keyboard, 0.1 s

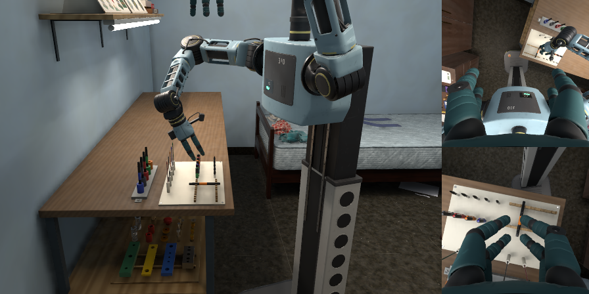R -88 479 1227, 43 90 11, 23 1 -97, 14, tips 19 -15 131, 19 15 131, -19 16 131, -19 -16 131. L -39 -6 1006, 0 100 0, -32 0 95, 112, tips 19 66 131, 19 -66 131, -19 -66 131, -19 66 131. Base. Camera 614, 0 35 94, 100 0 0

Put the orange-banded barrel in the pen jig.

R> d3 f18 s1 e2 l1 x1
